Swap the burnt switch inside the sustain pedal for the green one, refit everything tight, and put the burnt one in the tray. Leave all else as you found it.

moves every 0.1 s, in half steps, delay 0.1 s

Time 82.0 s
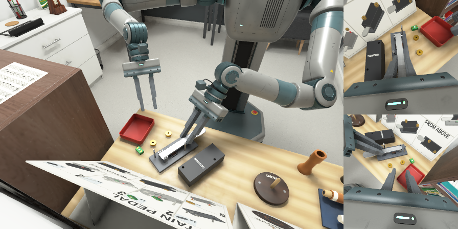C547 R476621371513580441402500479035e431563488 L508638348450578463441500581023e623610375

L501484501
R504498498500500500494 L501468501
R511502488500494500500 L501442501
R520506472500486500500 L506428497e491472486
R533514446501476501500e504518436 L526430469
R546522426503466500500e509522410 L547446437
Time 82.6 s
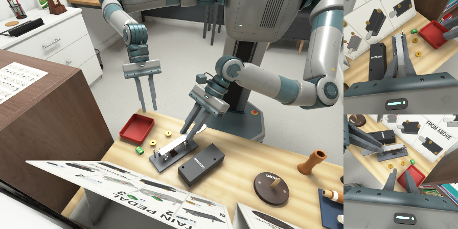C547 R477622368516580442403500474029e432565483 L508629347450578463441500581023e622605372

R557526408501458501500 L568466408
R562530400500456500500 L578484392500500503500
R563534405497458500500 L580494389
R557536414496464499500 L578496395
R544536437497476500500 L564496415
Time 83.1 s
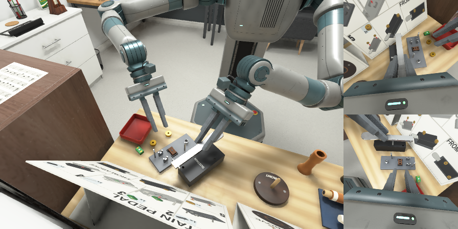C547 R489628349532580450415500447029e437571460 L523624328449578463441499581023e637601366

R529532459 L547496440
R516522480 L528498466
L514496485497500500500
hold
hold
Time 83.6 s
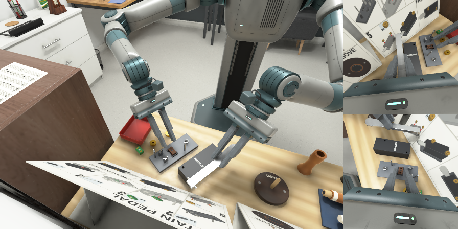C547 R494634342536580452420500440029e440575454 L530624317449578463441500581023e642600365

hold
R508506494499500499500
R512516487
R516526482
R516528480
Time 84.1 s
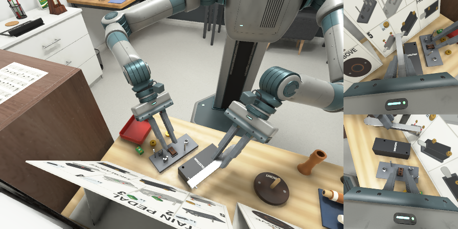C547 R495636340536580451420500440029e440576453 L531624317449578462441500581023e642600365

R515524484
R511520488
R508510494
R504504498
hold
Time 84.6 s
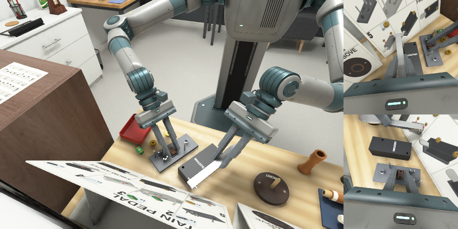C547 R497641337536580451420500440029e443579449 L531624317449578462441500581023e642600365

hold
R503498500500500500471
hold
hold
R501496501
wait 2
R503482503
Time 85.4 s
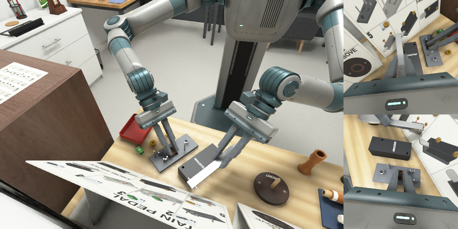C547 R497641337536580451420500440017e443579449 L531624317449578462441500581023e642600365

R500466503500502500500
R491446510500504500500
R475436524501510501500
R447450546501520501500
R422470567503530503500e469468575
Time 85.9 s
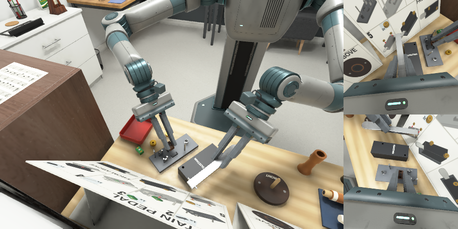C547 R493631340533580450416500445017e440574454 L531624317449578463441500581023e642600365

R406490582503536503500e467468595
R399496586501538501500
R396498589500538500500
R397500588500540500500
R408516579499538499500
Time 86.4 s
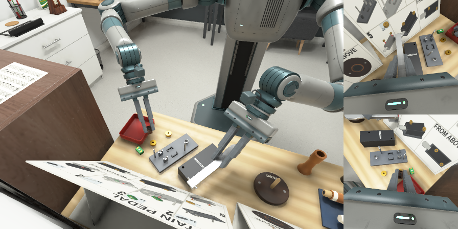C547 R471630358518580443405500470017e433568476 L531624317449578463441500581023e642600365

R423536565497536500500
R451550542497526500500
R475552521499518501500
R493544507
R500536503
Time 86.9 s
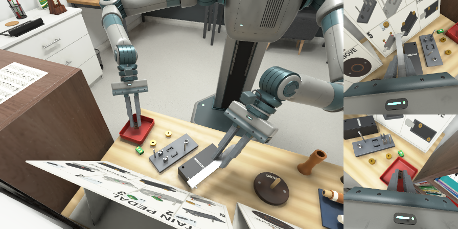C547 R461639366508580440401500487017e432567486 L531624317449578462441500581023e642600365

R501520501
hold
hold
hold
R503498500500500500515
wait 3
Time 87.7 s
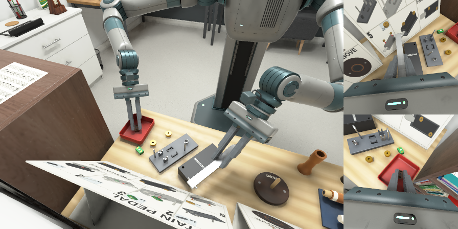C547 R461643366507580440401500488017e432569486 L531624317449578462441500581023e642600365

hold
hold
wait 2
R502494504
R502478507
R502458510
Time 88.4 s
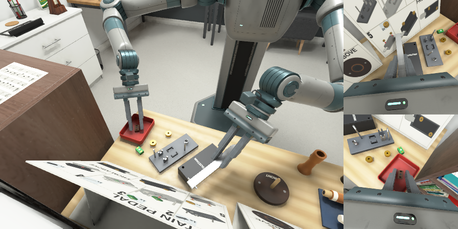C547 R460642366507580440401500488032e432569486 L531624317449578463441500581023e642600365

R511434502507498501500
R523422486516494504500
R542436452528488504500e507496395
R555462423539480508503e522502335
R546482406543462512500e536504310
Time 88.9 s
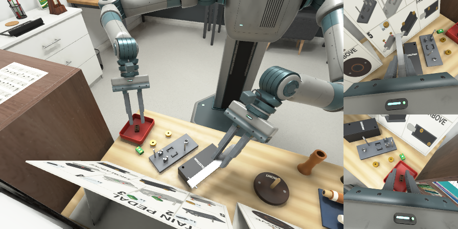C547 R466630360508587451402499483035e433567473 L531624317449578462441500581023e642600365

R527490408543444515500
R500496424534426513500
R479504443523418510500
R476520464513434507500
R481530480507456504500
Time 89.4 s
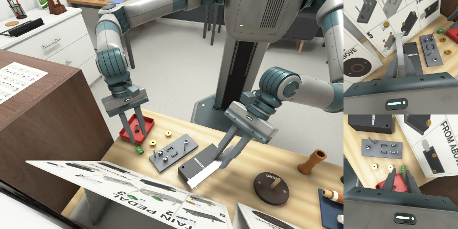C547 R466631345516596479421500439035e443567444 L531624317449578462441500581023e642600365

R491524492503478503500
hold
R500502500
hold
hold
R506512497
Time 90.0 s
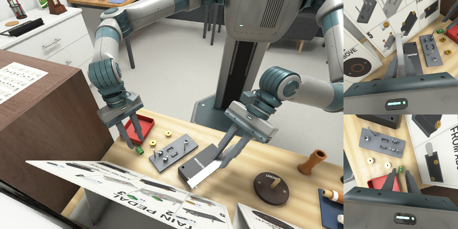C547 R465635343517597482427500431035e445568440 L531624317449578462441500581023e642600365

R510526495500498500500
R512538492
R512542492
R511536494
R508528497
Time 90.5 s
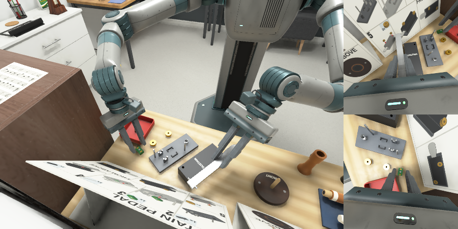C547 R466641342517597482428500431035e446572439 L531624317449578462441500581023e642600365

hold
R503506500
hold
hold
hold
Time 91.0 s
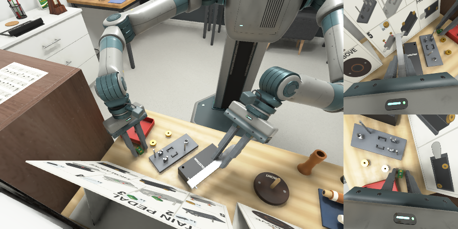C547 R467644341517597482428500431035e447573438 L531624317449578462441500581023e642600365

R503498503500500500465
hold
hold
R501496501
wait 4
R504496501
hold
hold
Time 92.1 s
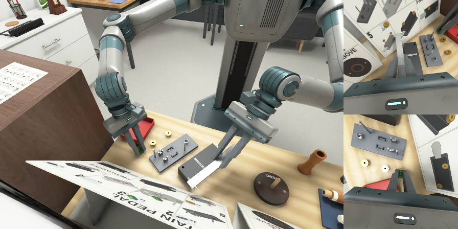C547 R467644341517597482428500431017e447573438 L531624317449578462441500581023e642600365

hold
R501480501
R504462501
R519438506499502501500
R542428511500506500500
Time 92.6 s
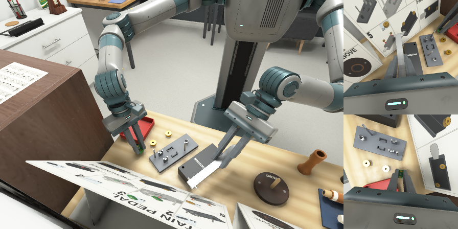C547 R467641341517597482428500431017e446572438 L531624317449578463441500581023e642600365

R574438517500508500500
R603458518504512498500
R618480502515514495500
R618492484526516489500e554496409
R598506468533514487500
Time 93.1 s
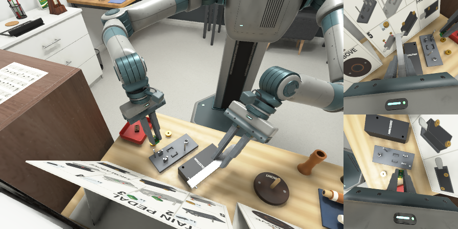C547 R485631344517597485423503437017e447568437 L531624317449578462441500581023e642600365

R575520466531510487500
R546530474521506492500
R523532486
R508524497
R503512500
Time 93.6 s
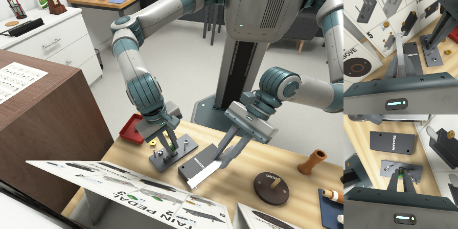C547 R497637338523597501420519443017e459570420 L531624317449578463441500581023e642600364

hold
hold
hold
hold
R503502503500502500500
R502508504501502499500
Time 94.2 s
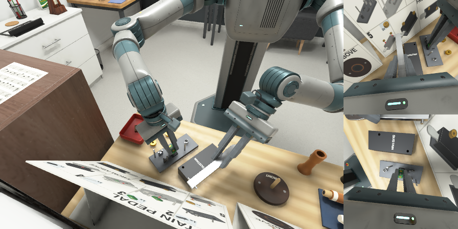C547 R497638338523597500420519443017e459570420 L531624317449578462441500581023e642600365

R502510504
R503508503
hold
R504500498
R506498497497500500500
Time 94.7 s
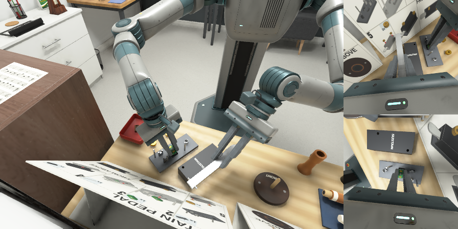C547 R497640338524597501420520444017e459571420 L531624317449578462441500581023e642600365

R506498497494500497500
R503498500488502492500
R500498500484502488500
R497498500485502489500
R496498499490502493500
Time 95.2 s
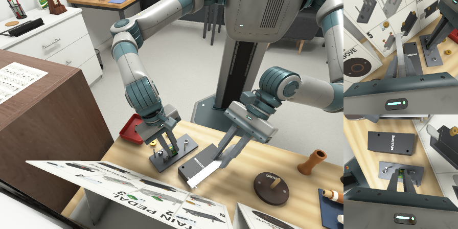C547 R497640338529596493420520443017e456573425 L530624317449578463441500581023e642600364

R497498500493502499500
R500498500493500505500
R501500501491500513500
R503504503487498520500
R503506503484498523500
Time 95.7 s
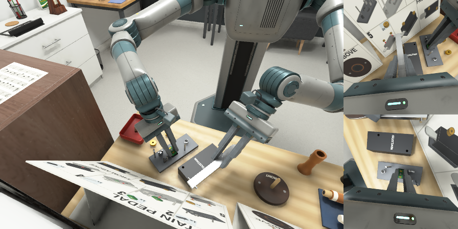C547 R497640338524596487419512442017e454573427 L531624317449578462441500581023e642600365

R503506503484498520500
R503502503489500515500
hold
hold
hold
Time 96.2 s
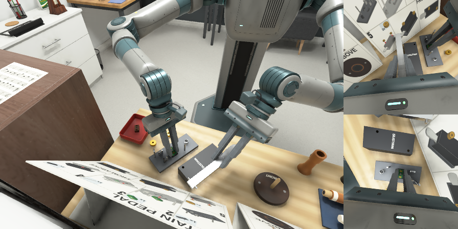C547 R497641338515597480419500442017e452573429 L531624317449578462441500581023e642600364

hold
R503498503500500500512
hold
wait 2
R501488501
R499470504
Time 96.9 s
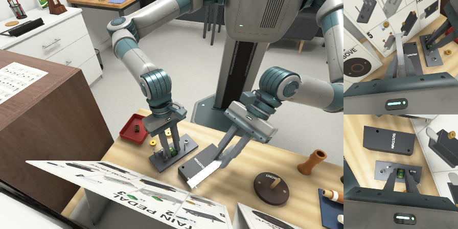C547 R497642338515597480419500442029e452573429 L531624317449578462441500581023e642600364

R493444513 L498498509
R487418526497502500500 L488498522
R474412546490510499500 L471496544
R459424571480524495500 L453496568
R446448591471534490500 L437494589
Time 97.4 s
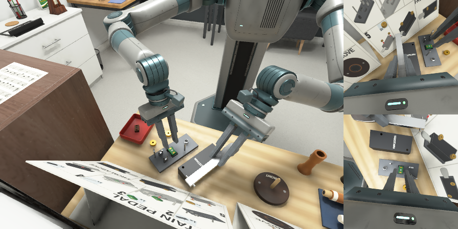C547 R494629343514596476417498444029e445567438 L528624321449578462441500581023e638601365

R439466604466540487500 L429496601
R439474607464540486500 L427496606
R443478606464538483500 L429498603501500501500
R453480593470532483500 L443510586
R463484572475524485500 L460532558
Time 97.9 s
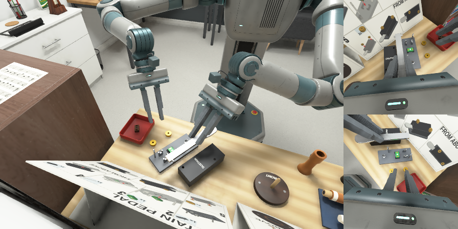C547 R481622361513587452405496468029e434566469 L513624340449578462441500581023e627602369

R479490546484516491500 L479550532
R491494524 L493554513
L500540506
L503522503
R501498501
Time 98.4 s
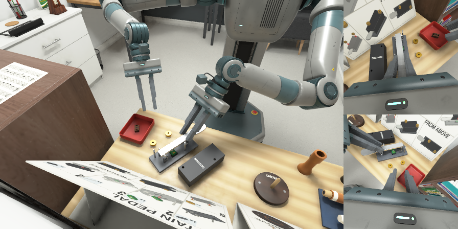C547 R476621371512580441402500480029e431563488 L508633347449578463441499581023e623608374

hold
hold
L503498500
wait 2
L501502501
L500504503499500499500
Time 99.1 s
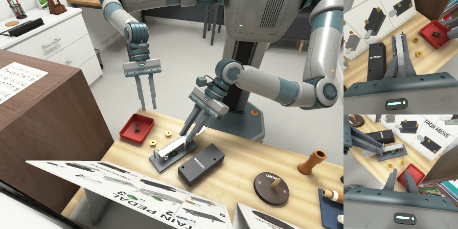C547 R476621371512580441402500480029e431563488 L508634347449578463441500581023e623608374

L500506503
L501504501
L504504498
L506502497
L506502500
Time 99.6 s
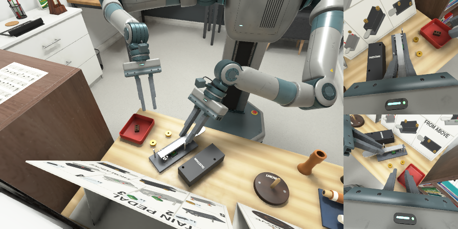C547 R476621371512580441402500480029e431563488 L508635347450578463441500581023e623609374

L504502501
L503504503
L504504504
L504504504
L504504504
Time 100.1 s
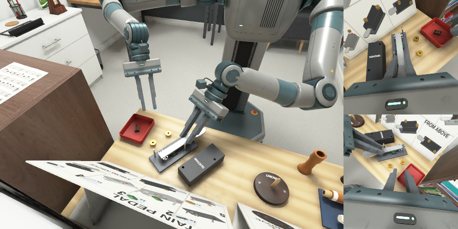C547 R476621371512580441402500480029e431563488 L508636347449578463441500581023e623609374

L503504503
L501504501
L501502501
hold
hold
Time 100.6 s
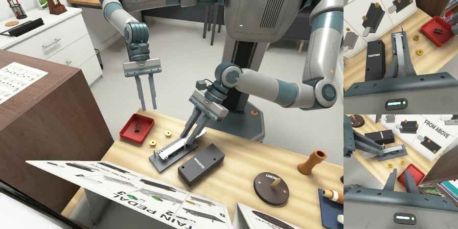C547 R476621371512580441402500480029e431563488 L508637347450578463441500581023e624610375

L501502501500500500519
hold
hold
L501496501
L504490504
L512478508
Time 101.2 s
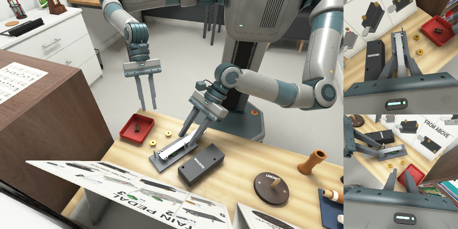C547 R476621371512580441402500480029e431563488 L508638348450578463441500581042e623610375

L523458513
L535436521
L550430511
L564438483
L574460446500500500538
